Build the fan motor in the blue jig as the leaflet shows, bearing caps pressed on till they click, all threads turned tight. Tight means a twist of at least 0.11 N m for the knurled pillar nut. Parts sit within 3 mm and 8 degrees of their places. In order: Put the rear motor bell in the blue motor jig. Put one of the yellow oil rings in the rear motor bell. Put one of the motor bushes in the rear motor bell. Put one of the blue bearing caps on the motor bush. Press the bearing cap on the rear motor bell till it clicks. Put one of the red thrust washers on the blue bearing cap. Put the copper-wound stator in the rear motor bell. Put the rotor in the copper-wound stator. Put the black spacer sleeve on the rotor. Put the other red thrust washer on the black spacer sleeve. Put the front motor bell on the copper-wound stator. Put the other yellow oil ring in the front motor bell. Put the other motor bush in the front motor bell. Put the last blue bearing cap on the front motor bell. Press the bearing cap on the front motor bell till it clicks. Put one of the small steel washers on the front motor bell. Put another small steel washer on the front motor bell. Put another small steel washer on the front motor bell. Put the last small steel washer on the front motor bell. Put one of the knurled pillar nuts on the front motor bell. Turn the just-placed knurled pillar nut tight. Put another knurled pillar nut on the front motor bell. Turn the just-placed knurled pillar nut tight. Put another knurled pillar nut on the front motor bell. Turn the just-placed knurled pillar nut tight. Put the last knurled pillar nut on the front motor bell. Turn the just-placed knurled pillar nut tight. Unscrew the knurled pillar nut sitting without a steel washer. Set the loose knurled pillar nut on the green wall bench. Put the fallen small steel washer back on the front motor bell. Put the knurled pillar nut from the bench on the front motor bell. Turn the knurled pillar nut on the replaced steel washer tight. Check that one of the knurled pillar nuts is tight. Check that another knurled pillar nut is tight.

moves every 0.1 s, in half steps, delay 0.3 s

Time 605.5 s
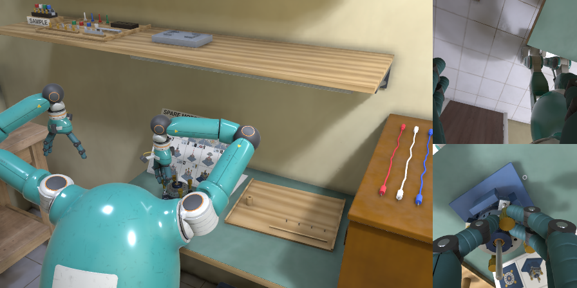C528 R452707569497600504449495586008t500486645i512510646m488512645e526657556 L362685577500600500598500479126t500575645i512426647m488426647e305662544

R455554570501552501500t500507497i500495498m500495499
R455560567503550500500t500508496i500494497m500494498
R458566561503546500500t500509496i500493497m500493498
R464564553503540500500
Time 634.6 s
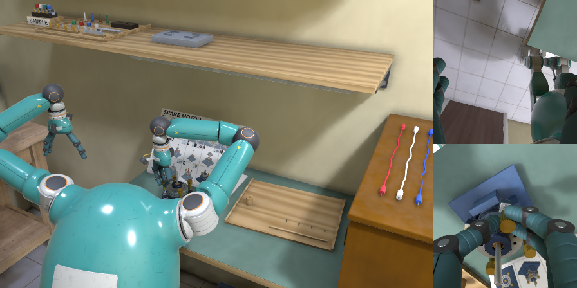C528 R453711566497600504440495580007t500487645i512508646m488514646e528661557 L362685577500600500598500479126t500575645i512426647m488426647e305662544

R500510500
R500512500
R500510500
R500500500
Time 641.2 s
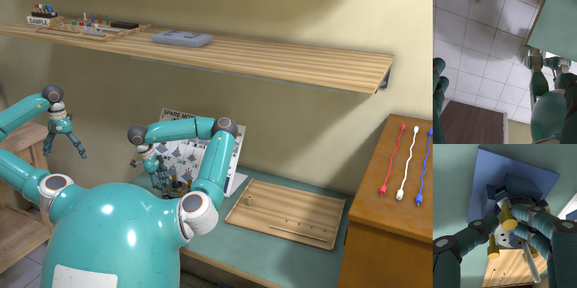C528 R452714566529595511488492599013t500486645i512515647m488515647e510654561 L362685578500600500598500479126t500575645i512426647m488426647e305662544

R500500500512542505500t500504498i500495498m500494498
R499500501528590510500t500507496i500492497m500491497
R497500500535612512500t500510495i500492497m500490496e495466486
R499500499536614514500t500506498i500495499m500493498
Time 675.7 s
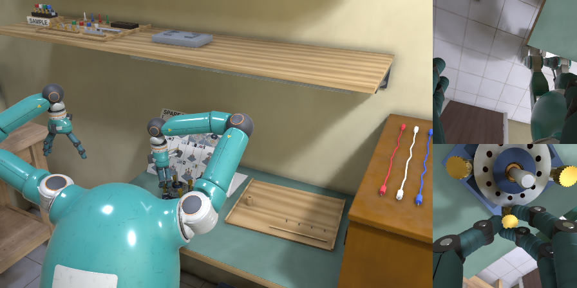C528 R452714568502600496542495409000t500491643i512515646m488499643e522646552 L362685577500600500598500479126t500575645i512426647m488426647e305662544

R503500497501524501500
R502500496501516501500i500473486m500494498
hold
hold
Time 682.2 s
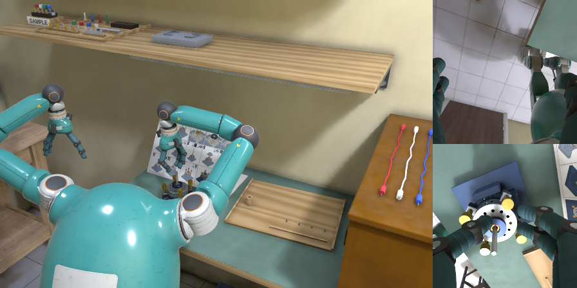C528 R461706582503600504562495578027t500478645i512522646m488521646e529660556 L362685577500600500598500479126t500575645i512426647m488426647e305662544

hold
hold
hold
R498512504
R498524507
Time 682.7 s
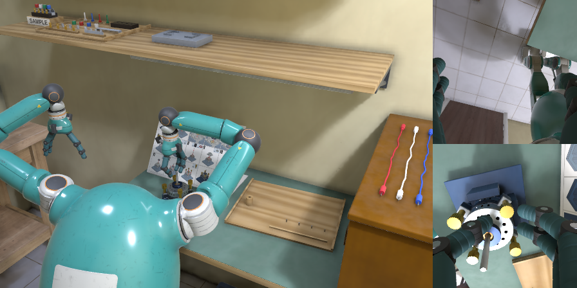C528 R461708582503600504559495581027t500478645i512522646m488521646e529662556 L362685577500600500598500479126t500575645i512426647m488426647e305662544

R498528504
R499526501
R500516500
hold
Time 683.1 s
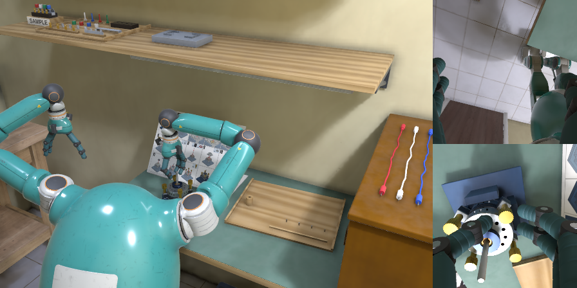C528 R461712582502600504559496581027t500478645i512522646m488521646e529664557 L362685577500600500598500479126t500575645i512426647m488426647e305662544

hold
Rt500503500i500496500m500497500
Rt500504500m500496500
Ri500496500
Rt500504500i500496500m500496500
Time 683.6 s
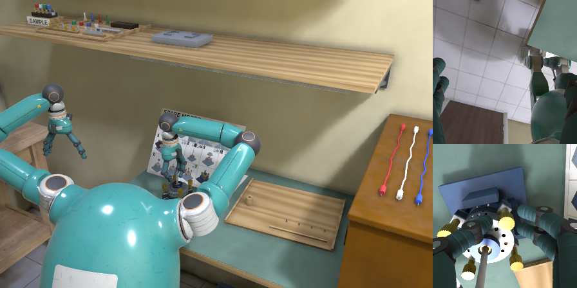C528 R461714582502600504559496581027t500478645i512522646m488521646e529665558 L362685577500600500598500479126t500575645i512426647m488426647e305662544

Rt500504500i500496500m500496500
Rt500504500i500496500m500496500
Rt500504500i500496500m500496500
Rt500504500i500496500m500496500
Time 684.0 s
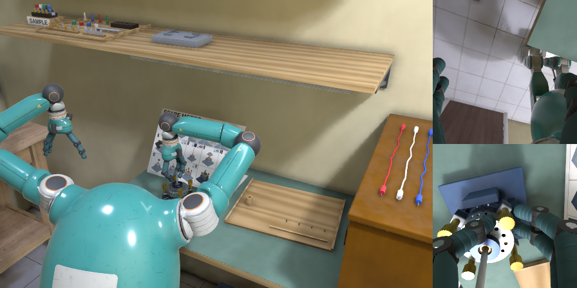C528 R461714582502600504559496581018t500482645i512517646m488517646e529665558 L362685577500600500598500479126t500575645i512426647m488426647e305662544

Rt500499500i500496500m500496500
Ri500495500m500501500
Rt500506498i500497499m500496499
Rt500519492i500489495m500488495
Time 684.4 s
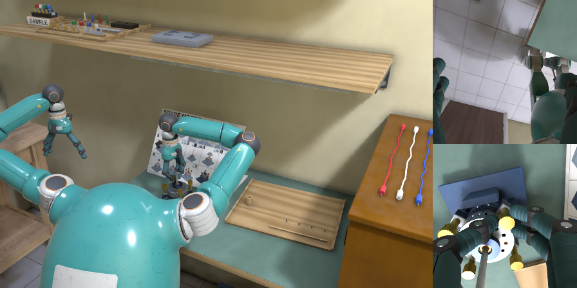C528 R461714582502600504559496581011t500485646i512512647m488513647e529665558 L362685577500600500598500479126t500575645i512426647m488426647e305662544

Rt500524489i500485493m500483493
Rt500521489i500486493
Rt500521489i500485493m500483492
hold
Rt500522489i500484493m500482492
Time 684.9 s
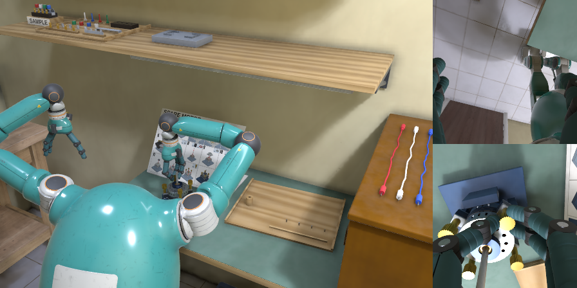C528 R461714582502600504559496581006t500488645i512510646m488511646e529665558 L362685577500600500598500479126t500575645i512426647m488426647e305662544

Rt500524486i500482491m500480490
Rt500527484i500480490m500478489
Rt500529483i500478489m500476488
R500502500501504499500t500529482i500478488
R499504501501512499500
R499504501500540500500
R498504504500566500500m500476487e494488500
R498502504500578500500
R498502504501578501500
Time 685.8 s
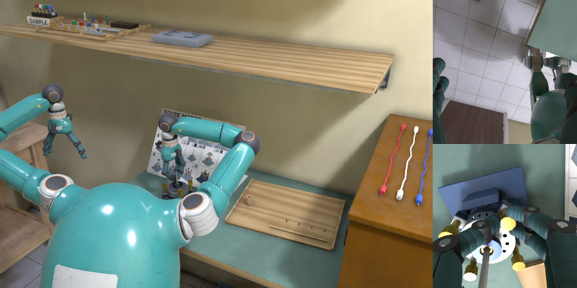C528 R461714582504600504570495572004t500489644i512509645m488511646e529665558 L362685577500600500598500479126t500575645i512426647m488426647e305662544

R499502501501560501500i500482490m500472486
R500502500500540500500i500485492
R500500500500530500500
R500500500500498500500t500527484i500487493m500470485 L500500500
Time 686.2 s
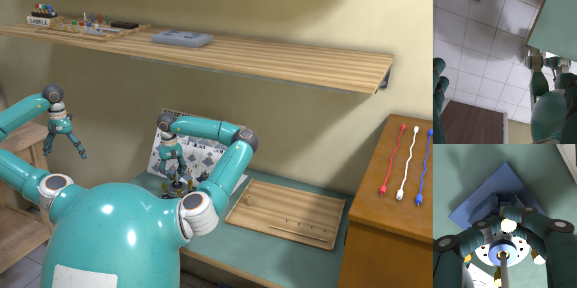C528 R460714583505600502596495528002t500490643i512505644m488513646e527662558 L362685577500600500598500479126t500575645i512426647m488426647e305662544

Ri500490495m500469484
hold
Ri500492496m500469483
hold
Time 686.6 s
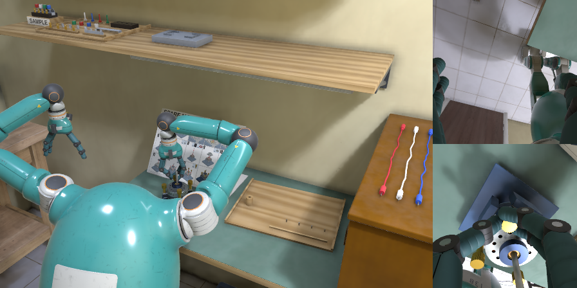C528 R460714583505600501597495522000t500490643i512501642m488514647e527662558 L362685577500600500598500479126t500575645i512426647m488426647e305662544

hold
R501500499501510501500
R501502499501522501500i500493497
R501502499501526501500
R501502499500524500500i500494497m500468482
R501502499500518500500
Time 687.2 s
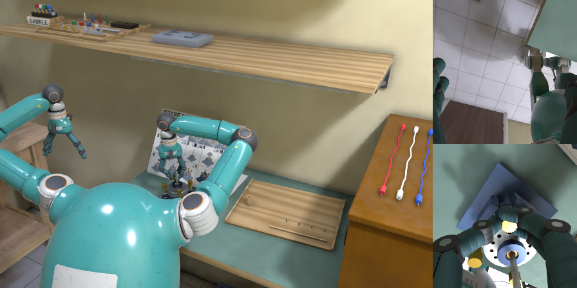C528 R460714583505600501599495515000t500490643i512501642m488514647e527662558 L362685578500600500598500479126t500575645i512426647m488426647e305662544

hold
Ri500495498m500467481
hold
hold
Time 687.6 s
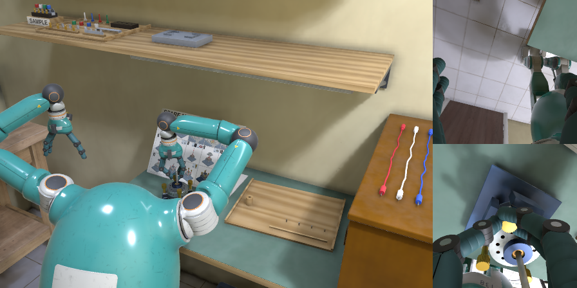C528 R460714583505600500600495503000t500491643i512500642m488514647e527662558 L362685578500600500598500479126t500575645i512426647m488426647e305662544

R501502499501508501500
R501502499501518501500i500496498
R501502499500522500500
R501502499500520500500
R501502499500514500500i500497499m500466480
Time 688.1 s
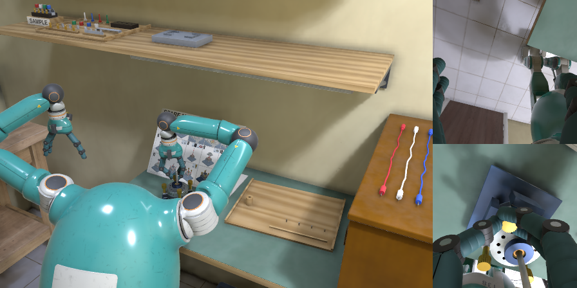C528 R460714584505600501600495500000t500491643i512500643m488514647e527662558 L362685578500600500598500479126t500575645i512426647m488426647e305662544

hold
hold
R501500499500486500500i500499499
R502498496500474500500
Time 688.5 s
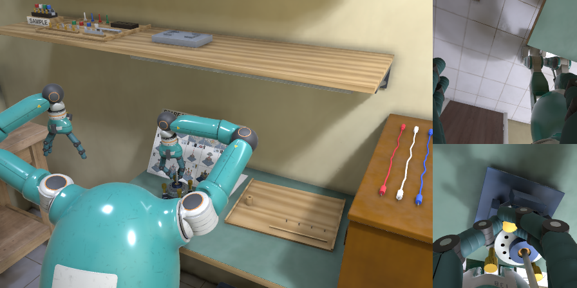C528 R460714584505600499599495488000t500491643i512500643m488514647e527661558 L362685578500600500598500479126t500575645i512426647m488426647e305662544

R503498497501482501500
hold
hold
R500500500500500500500i500498500m500466479
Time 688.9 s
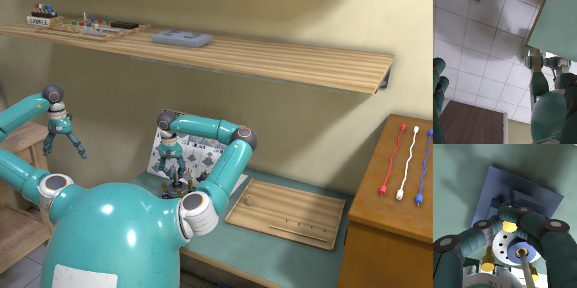C528 R460714583505600500600495501000t500491643i512501643m488514647e527662558 L362685578500600500598500479126t500575645i512426647m488426647e305662544

hold
hold
hold
R500500500500500500500
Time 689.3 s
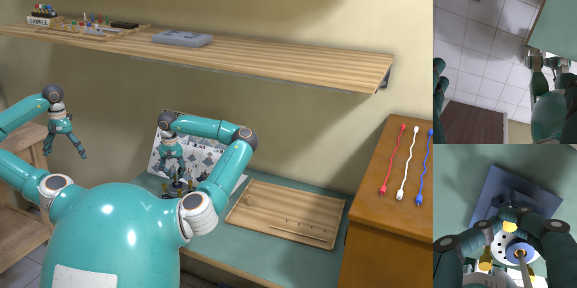C528 R460714583505600500600495501000t500491643i512501643m488514647e527662558 L362685577500600500598500479126t500575645i512426647m488426647e305662544

Ri500499500
hold
hold
Rt500524486i500500501m500468481
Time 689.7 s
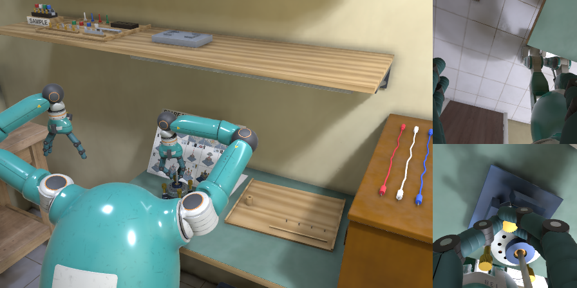C528 R460714584505600500600495501000t500491643i512501643m488515647e527662558 L362685577500600500598500479126t500575645i512426647m488426647e305662544

Rt500512494i500500501m500483492
Rt500499500i500500499m500499500
Rt500498500i500502500m500501500
Rt500498500i500503500m500502500
Rt500497500i500505501m500502500
Rt500490500i500517502m500507499
Rt500490501i500523503m500507499
Ri500524503m500505499
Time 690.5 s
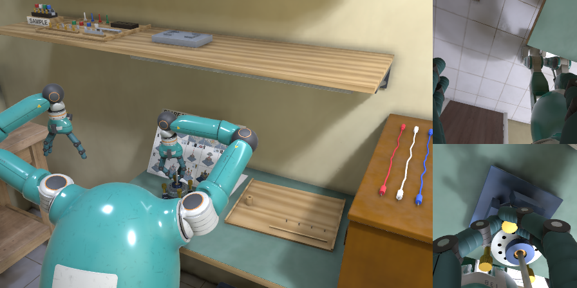C528 R460714584505600500600495501006t500488644i512501642m488519647e527662558 L362685578500600500598500479126t500575645i512426647m488426647e305662544

Ri500516503m500499500
Rt500498501i500503501m500498500
R501484499t500499501i500497501
R502458496i500499500
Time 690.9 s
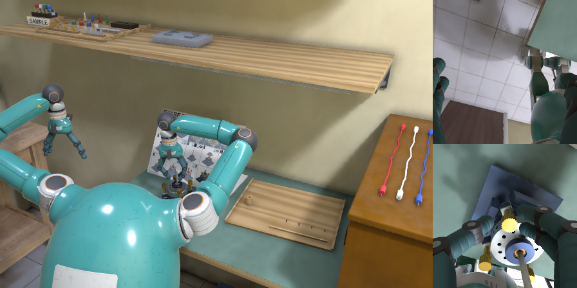C528 R460714583505600500600495501030t500478645i512526646m488524646e527662558 L362685577500600500598500479126t500575645i512426647m488426647e305662544

R505434485501498499500i500499500m500499500
R509420468500496500500t500507498i500495499m500494499
R519432440500492500500t500501500i500497500m500499500
R528462411500486500500t500499500
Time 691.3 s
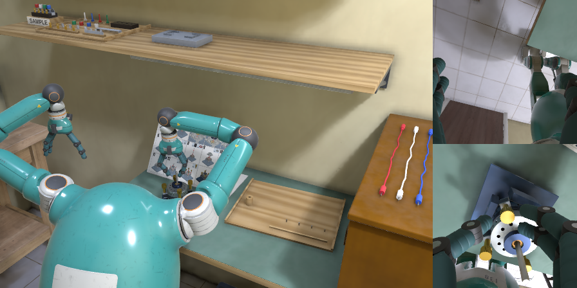C528 R461706582505600500600495501030t500477645i512525647m488522647e527658556 L362685577500600500598500479126t500575645i512426647m488426647e305662544

R530502407500486500500t500497501e549492462
R526536424500490500500e543504470
R516552451497494500500e529514485
R507552478497496500500
